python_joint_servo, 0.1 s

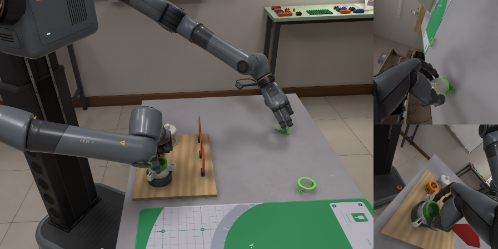R joints 39 48 -61 79 -78 62 85, 468 -89 829, 9 2 -100, -40 92 -1, 29, tips 17 15 123, 26 77 125, 6 44 66, -13 42 59. L joints 38 40 -44 56 72 -27 -57, 726 320 798, 40 24 -89, -59 81 -5, 48, tips 17 -14 124, 26 -79 125, 6 -79 125, -13 -40 67. Torso joints 721. Camera 888 -680 1426, -40 73 -55, 89 46 -4
right.servo_j([0.680, 0.836, -1.061, 1.387, -1.364, 1.074, 1.490])
right.gripper.move(0.029)
right.move_thumb(0.017, 0.015, 0.123)
right.move_index(0.026, 0.077, 0.125)
right.move_middle(0.006, 0.044, 0.066)
right.move_ring(-0.013, 0.042, 0.059)
left.servo_j([0.670, 0.691, -0.767, 0.984, 1.264, -0.473, -1.001])
left.gripper.move(0.048)
left.move_thumb(0.017, -0.014, 0.124)
left.move_index(0.026, -0.079, 0.125)
left.move_middle(0.006, -0.079, 0.125)
left.move_ring(-0.013, -0.040, 0.067)
torso.move(0.721)

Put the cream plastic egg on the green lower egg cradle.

right.servo_j([0.680, 0.835, -1.062, 1.386, -1.364, 1.074, 1.490])
right.gripper.move(0.014)
right.move_thumb(0.018, 0.022, 0.123)
right.move_index(0.025, 0.071, 0.124)
right.move_middle(0.006, 0.044, 0.067)
left.servo_j([0.675, 0.676, -0.766, 0.955, 1.284, -0.466, -1.031])
left.gripper.move(0.042)
left.move_thumb(0.017, -0.017, 0.124)
left.move_index(0.026, -0.074, 0.125)
left.move_middle(0.006, -0.075, 0.125)
left.move_ring(-0.013, -0.040, 0.066)
